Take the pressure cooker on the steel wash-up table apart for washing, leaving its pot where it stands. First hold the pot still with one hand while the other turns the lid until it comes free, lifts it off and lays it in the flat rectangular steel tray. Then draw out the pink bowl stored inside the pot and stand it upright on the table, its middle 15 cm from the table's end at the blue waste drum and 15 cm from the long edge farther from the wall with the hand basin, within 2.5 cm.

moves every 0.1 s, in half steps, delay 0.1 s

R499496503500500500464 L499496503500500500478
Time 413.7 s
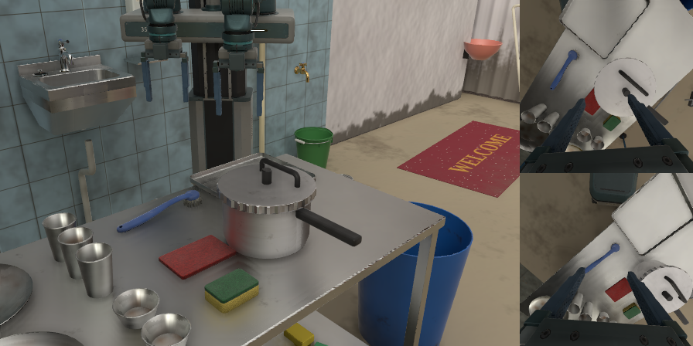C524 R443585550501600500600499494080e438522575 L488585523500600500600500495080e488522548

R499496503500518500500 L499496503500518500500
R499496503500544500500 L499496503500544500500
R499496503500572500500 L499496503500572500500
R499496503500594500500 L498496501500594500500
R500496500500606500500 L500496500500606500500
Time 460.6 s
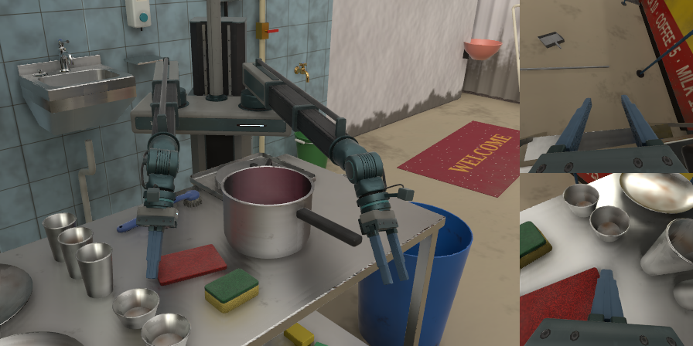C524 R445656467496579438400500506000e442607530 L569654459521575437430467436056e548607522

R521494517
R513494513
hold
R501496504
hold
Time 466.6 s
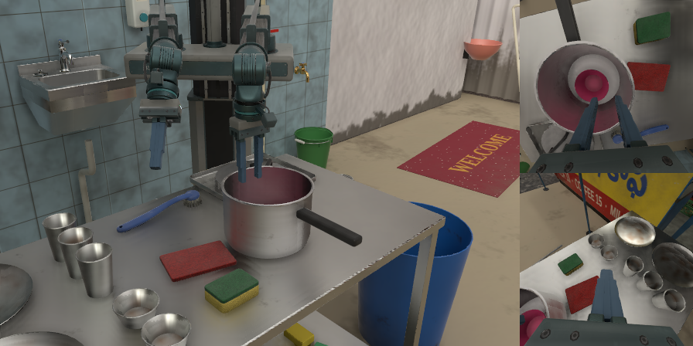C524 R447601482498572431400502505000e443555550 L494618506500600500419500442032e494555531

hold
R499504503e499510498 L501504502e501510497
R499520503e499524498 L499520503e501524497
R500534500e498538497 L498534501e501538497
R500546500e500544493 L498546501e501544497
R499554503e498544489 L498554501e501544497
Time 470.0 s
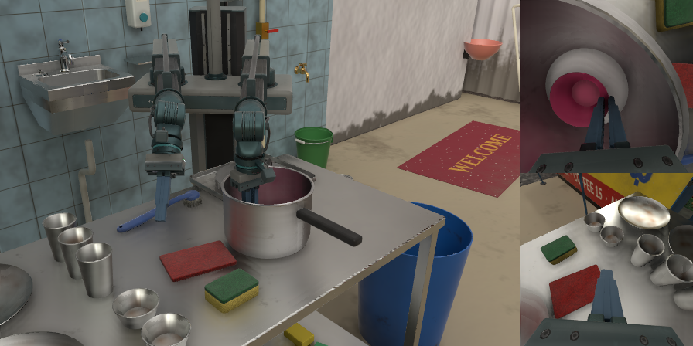C524 R447630482498572431400502505000e443584550 L494647507501600501419501442005e493584532

R498448501e498458501 L500448500e503458498
R498440501e498454504 L500440500e502454499
R498438501e499454506 L500438500e502454499
R499440503e499456503 L499436503e502456499
R501444502e500456500 L499438503e500456500
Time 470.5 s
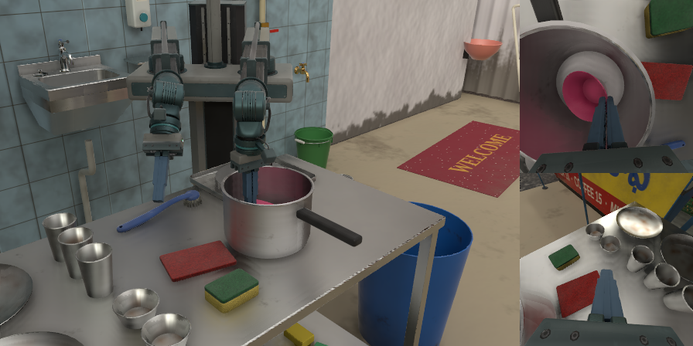C524 R447618482498571430400502505000e442574551 L494636507500600500419500442002e494574532

R501442502e500456500 L499436503e500456500
R499444503e499456498 L498438501e501456497
R499444503e498456501 L498436501e501456497
R499442503e497456499 L499436503e501456497
R498442501e499456498 L499436503e501456497
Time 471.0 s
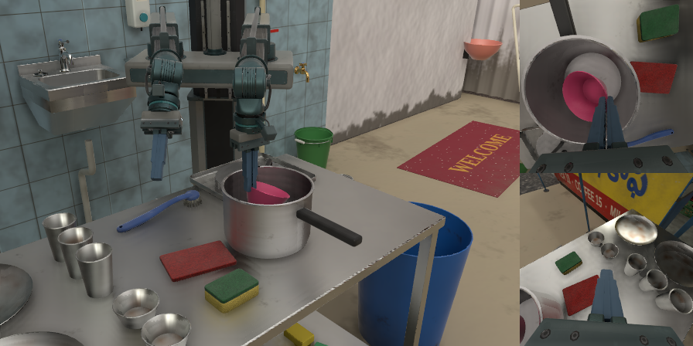C524 R447604482498571429400502505000e443559551 L494623507500600500419500442002e494559532

R499446503e499456498 L499438503e501456497
R499446503e499456498 L500438500e501456497
R499446503e499456498 L500438500e501456497
R498450501e499456496 L499444503e501456497
R498460501e499460491 L499456503e500460500
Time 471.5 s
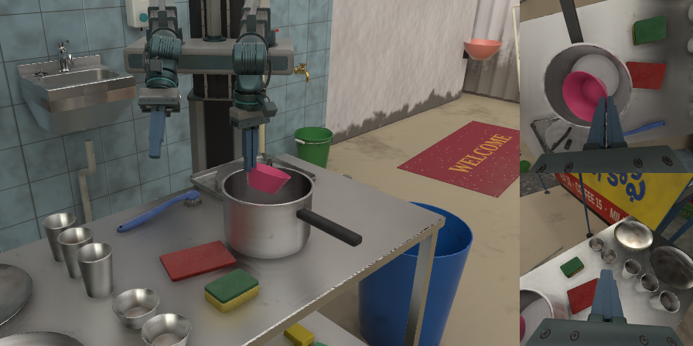C524 R447592482498572430400502505000e442547550 L494610507500600500419500442002e494547532

R501476502e498478494 L499472503e499478498
R501490502
hold
hold
hold
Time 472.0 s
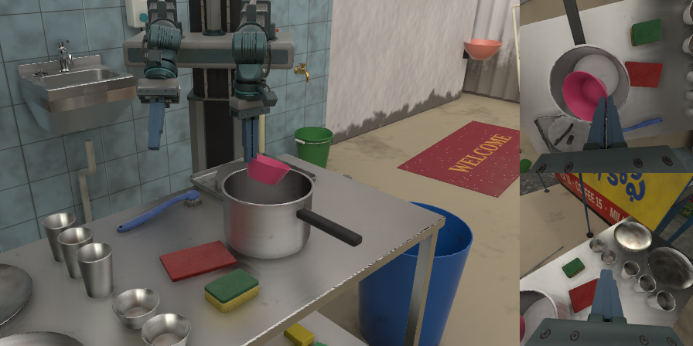C524 R447590482498572431400502505000e443544550 L494607507500600500419500442002e494544532

L508494504504500492500
L517494508512502485500
L527490511516502477500
L540486516520500472500
L567482525517500474500
L592484532511500481500
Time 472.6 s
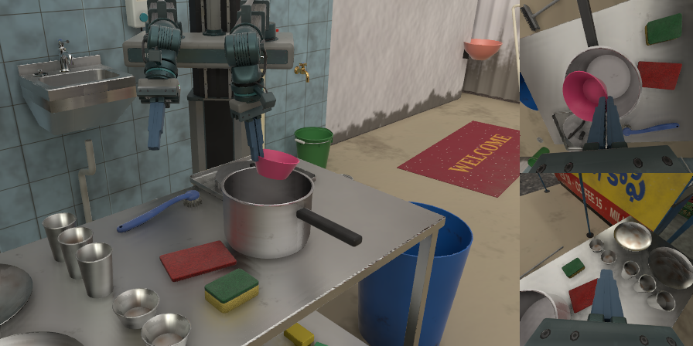C524 R447590482498572431400502505000e443544550 L501606509517598513420521444002e492544527

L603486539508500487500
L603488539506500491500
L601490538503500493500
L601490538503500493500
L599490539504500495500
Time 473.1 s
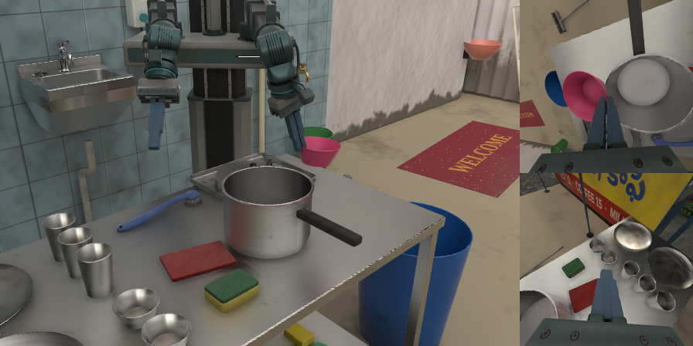C524 R447590482498572431400502505000e443544550 L528604519527595518423532445002e511544533

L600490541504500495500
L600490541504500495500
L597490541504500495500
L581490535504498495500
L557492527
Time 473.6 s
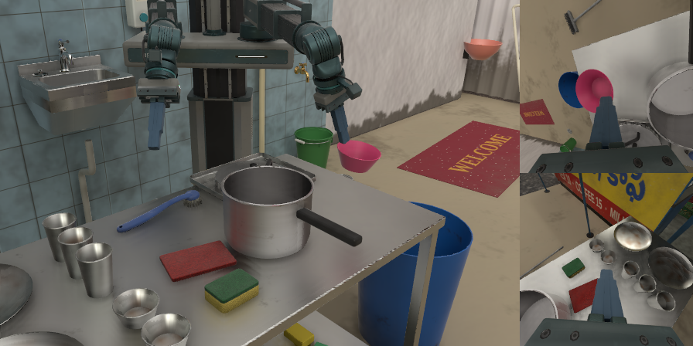C524 R447590482498572431400502505000e443544550 L555603529530593522424537446000e532544541

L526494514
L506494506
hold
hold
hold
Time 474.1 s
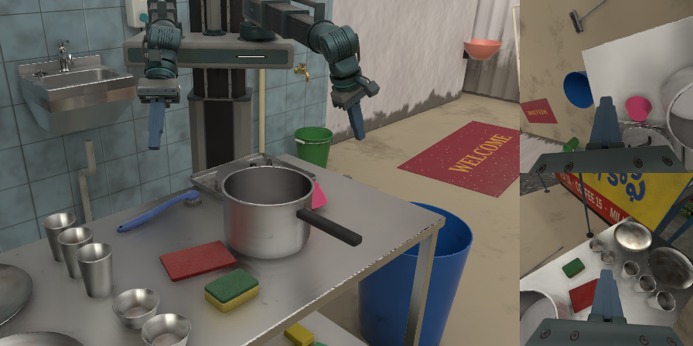C524 R447590482498572431400502505000e443544550 L560602532531592523425538446000e535544542

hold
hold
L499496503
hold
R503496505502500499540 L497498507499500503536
